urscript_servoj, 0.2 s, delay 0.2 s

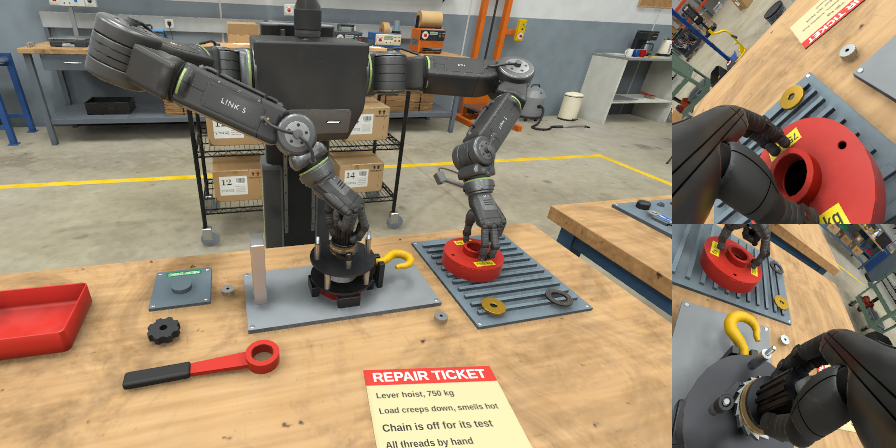R joints 107 31 -119 115 73 -34 37, 462 -2 137, -2 -1 -100, 55 84 -2, 27, tips 11 20 104, 21 59 106, 6 60 105, -8 34 51, -17 33 46. L joints 102 77 -129 126 35 -49 74, 450 304 64, 0 0 -100, -100 0 0, 59, tips 13 -4 105, 20 -75 106, 5 -75 105, -8 -34 56, -18 -33 50. Torso joints 706. Base. Camera 1068 -187 508, -84 24 -49, 25 97 4
servoj([1.8628, 0.5400, -2.0742, 1.9990, 1.2701, -0.5961, 0.6490]) # right
rq_move(170) # right
set_thumb([0.011, 0.020, 0.104]) # right
set_index([0.021, 0.059, 0.106]) # right
set_middle([0.006, 0.060, 0.105]) # right
set_ring([-0.008, 0.034, 0.051]) # right
set_little([-0.017, 0.033, 0.046]) # right
servoj([1.7725, 1.3391, -2.2512, 2.2013, 0.6195, -0.8468, 1.2933]) # left
rq_move(69) # left
set_thumb([0.013, -0.004, 0.105]) # left
set_index([0.020, -0.075, 0.106]) # left
set_middle([0.005, -0.075, 0.105]) # left
set_ring([-0.008, -0.034, 0.056]) # left
set_little([-0.018, -0.033, 0.050]) # left
set_torso([0.706])
set_base([0.000, 0.000, 0.0000])

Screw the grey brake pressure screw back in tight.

servoj([1.7965, 0.3675, -1.9659, 2.0845, 0.9279, -1.2861, 1.8101]) # right
rq_move(216) # right
set_thumb([0.015, 0.037, 0.099]) # right
set_index([0.019, 0.046, 0.103]) # right
set_middle([0.005, 0.048, 0.101]) # right
set_ring([-0.008, 0.034, 0.049]) # right
set_little([-0.018, 0.033, 0.044]) # right
servoj([1.7748, 1.3421, -2.2509, 2.2047, 0.6206, -0.8488, 1.2911]) # left
rq_move(67) # left
set_thumb([0.013, -0.003, 0.105]) # left
set_middle([0.005, -0.075, 0.106]) # left
set_ring([-0.008, -0.034, 0.055]) # left
set_base([0.000, 0.000, 0.0001])
